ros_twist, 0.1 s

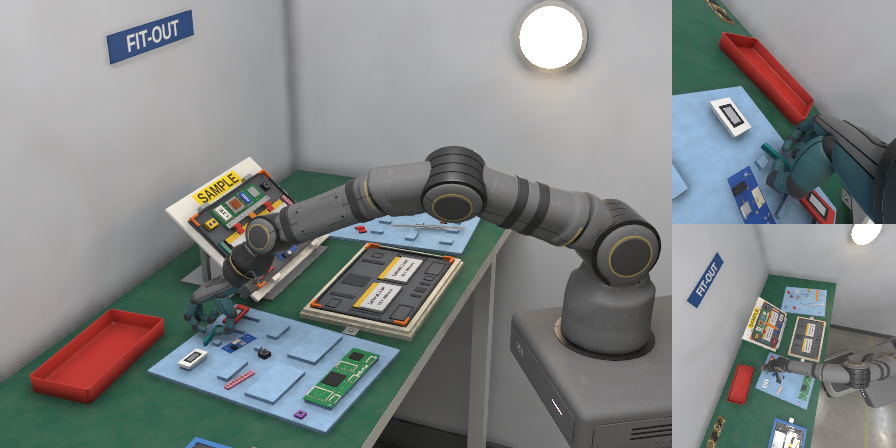R 664 -185 17, 4 6 -100, 90 -43 1, 7, tips 15 26 91, 15 53 92, 5 36 63. Base. Camera 618 1064 764, -12 -90 -41, -99 15 -3

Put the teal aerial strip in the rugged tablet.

twist: {linear: {x: 0.004, y: 0.000, z: -0.013}, angular: {x: 0.00, y: 0.00, z: 0.00}}
gripper: {position: 0.007}
thumb: {thumb_x: 0.000, thumb_y: 0.000, thumb_z: 0.000}
index: {index_x: 0.000, index_y: 0.000, index_z: 0.000}
middle: {middle_x: 0.000, middle_y: 0.000, middle_z: 0.000}
cmd_vel: {linear: {x: 0.000, y: 0.000}, angular: {z: 0.00}}
